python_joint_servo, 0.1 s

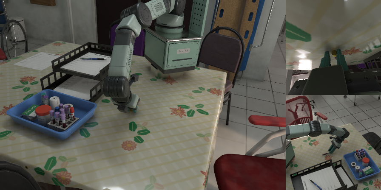R joints -35 88 27 45 -26 92 11, 348 320 768, -45 -46 -76, 71 -70 0, 21. Camera 663 1093 1316, -37 -78 -50, -92 40 5
arm.servo_j([-0.614, 1.532, 0.475, 0.792, -0.453, 1.606, 0.189])
arm.gripper.move(0.021)

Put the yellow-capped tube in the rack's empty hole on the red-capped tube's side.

arm.servo_j([-0.614, 1.532, 0.475, 0.793, -0.453, 1.605, 0.189])
arm.gripper.move(0.000)
